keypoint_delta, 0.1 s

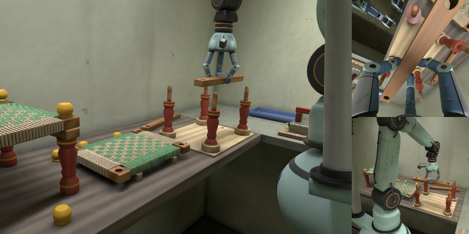R 152 94 908, -1 100 1, -78 -1 62, 37, tips 0 -31 147, 21 12 145, -21 12 145. Base. Camera 322, 1 25 97, 100 -5 0

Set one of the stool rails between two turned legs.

R514500503490500511514500492t500511496i500493499m500493499
